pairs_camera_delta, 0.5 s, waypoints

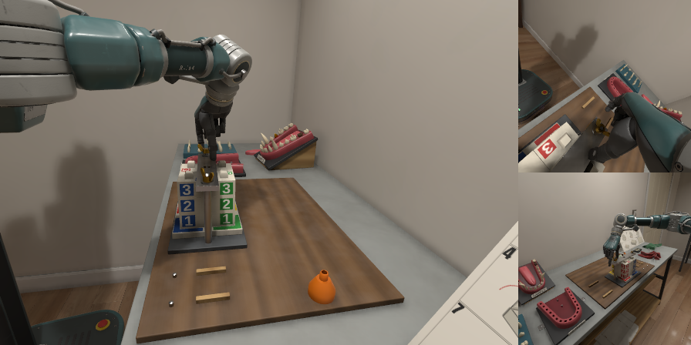R -126 -55 642, -3 94 33, -45 -30 84, 53, tips 15 0 125, 15 94 125, 6 43 74, -10 41 65, -21 39 59. Camera 1151, 5 -94 -34

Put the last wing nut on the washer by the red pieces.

position x=+3 y=-8 z=-8 rotation rx=+0.6 ry=-0.3 rz=+0.8 grip=+6 thumb thumb_x=+1 thumb_y=-5 thumb_z=-1 index index_x=+0 index_y=+0 index_z=+0 middle middle_x=+0 middle_y=+0 middle_z=+0 ring ring_x=+0 ring_y=-1 ring_z=+0 little little_x=+0 little_y=+0 little_z=+0
